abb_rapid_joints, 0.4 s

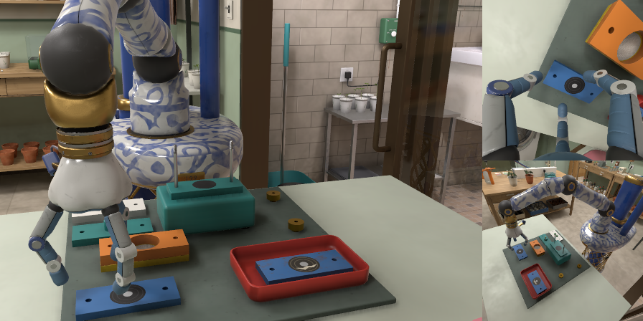R joints 22 57 14 56 -12 68 -99, 651 -164 58, 0 1 -100, 1 100 1, 72, tips 0 -44 146, 39 22 146, -38 22 146. Torso joints 544. Base. Camera 1204 -159 365, -91 29 -30, 30 95 1
MoveAbsJ [22.1,57.2,13.8,56.1,-11.9,68.1,-99.2], vmax, fine, tool0;
g_MoveTo 72.0;
Set_thumb [0.0,-43.6,146.3];
Set_index [38.5,22.3,146.2];
Set_middle [-38.0,21.9,146.3];
Set_torso [544.5];
Set_base [0.0,0.0,0.0];

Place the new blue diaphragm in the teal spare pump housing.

MoveAbsJ [21.8,58.9,13.6,56.4,-12.1,66.1,-98.8], vmax, fine, tool0;
g_MoveTo 72.1;
Set_thumb [0.0,-43.7,146.3];
Set_index [38.3,22.1,146.2];
Set_middle [-37.7,21.6,146.3];
Set_base [0.1,0.2,0.0];
